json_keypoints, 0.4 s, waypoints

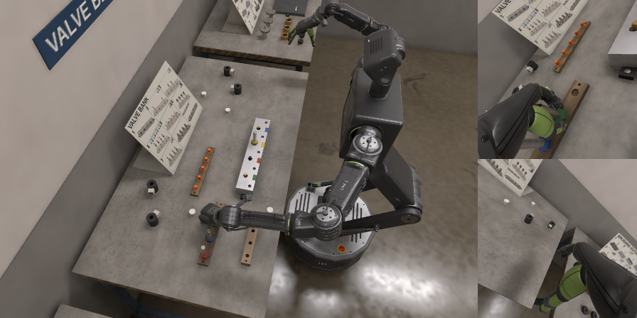R 334 -471 219, -1 -1 -100, 100 0 -1, 96, tips 15 -12 123, 23 106 124, 6 106 125, -10 40 66, -21 39 60. L 518 473 31, 1 1 -100, -87 50 -1, 21, tips 16 -28 124, 24 -64 125, 6 -65 125, -10 -40 62, -21 -40 56. Base. Camera 282 1034 1212, 15 -59 -80, -97 -24 -1
{"right": {"points": [335.2, -470.0, 338.9, 276.2, -470.7, 219.4, 392.2, -470.8, 218.4], "thumb": [15.1, -12.3, 123.0], "index": [23.2, 105.5, 124.3], "middle": [6.1, 106.3, 125.3], "ring": [-10.1, 40.1, 66.3], "little": [-21.3, 39.2, 60.0]}, "left": {"points": [517.2, 472.4, 151.4, 500.5, 483.4, 31.3, 536.2, 463.0, 31.5], "thumb": [15.6, -28.1, 124.1], "index": [24.0, -63.7, 125.1], "middle": [6.4, -64.9, 125.2], "ring": [-9.7, -40.1, 62.2], "little": [-20.9, -39.6, 56.1]}, "base": [0.0, 0.0, 0.000]}

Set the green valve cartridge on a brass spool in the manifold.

{"right": {"points": [335.4, -470.2, 338.9, 276.3, -470.7, 219.4, 392.3, -470.8, 218.4], "thumb": [14.9, -12.0, 123.1], "index": [22.6, 105.6, 124.3], "middle": [5.4, 106.3, 125.3], "ring": [-10.1, 40.3, 66.2], "little": [-21.1, 39.3, 60.0]}, "left": {"points": [515.6, 463.1, 192.1, 503.5, 468.0, 72.1, 527.5, 459.4, 72.1], "thumb": [16.2, -46.2, 118.5], "index": [22.0, -54.7, 122.5], "middle": [5.6, -54.4, 120.7], "ring": [-9.6, -40.6, 58.0], "little": [-20.8, -40.1, 53.3]}, "base": [0.0, 0.1, 0.000]}
